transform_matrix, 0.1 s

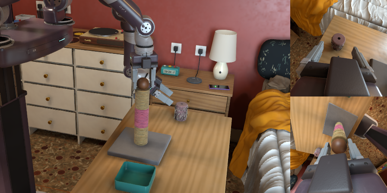R 515 61 279, 1 0 -100, -80 -60 -1, 58. L 534 351 110, 78 26 -57, 32 -95 0, 94. Base. Camera 963 -1058 776, -33 85 -41, 92 38 4
right matrix: 0.599 -0.800 0.008 0.515 -0.800 -0.599 0.004 0.061 0.001 -0.009 -1.000 0.279; gripper: 0.058
left matrix: 0.538 0.321 0.780 0.534 0.182 -0.947 0.265 0.351 0.823 0.000 -0.568 0.110; gripper: 0.094
base: 0.000 0.000 0.000

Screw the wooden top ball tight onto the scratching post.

right matrix: 0.897 -0.441 0.004 0.514 -0.441 -0.897 0.006 0.061 0.001 -0.008 -1.000 0.279
